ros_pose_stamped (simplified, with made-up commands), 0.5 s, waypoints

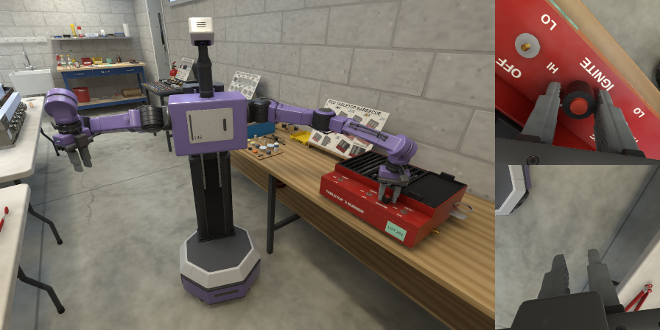R 335 -459 315, 0 0 -100, 82 -58 0, 24. L 549 615 138, 0 1 -100, -58 -81 -1, 38. Base. Camera 1214 -99 710, -86 21 -46, 24 97 -1
right_pose: {position: {x: 0.3350, y: -0.4592, z: 0.3150}, orientation: {x: 0.888, y: 0.459, z: 0.002, w: 0.001}}
right_gripper: {position: 0.0239}
left_pose: {position: {x: 0.5495, y: 0.6151, z: 0.1375}, orientation: {x: -0.952, y: 0.307, z: -0.001, w: 0.004}}
left_gripper: {position: 0.0377}
base: {forward: 0.0000, left: 0.0000, turn_left: 0.000}

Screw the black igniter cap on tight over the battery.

right_pose: {position: {x: 0.3348, y: -0.4600, z: 0.3154}, orientation: {x: 0.888, y: 0.459, z: 0.002, w: 0.001}}
left_pose: {position: {x: 0.5490, y: 0.6150, z: 0.1378}, orientation: {x: -0.872, y: 0.490, z: -0.001, w: 0.003}}
left_gripper: {position: 0.0247}
base: {forward: 0.0001, left: 0.0000, turn_left: 0.000}
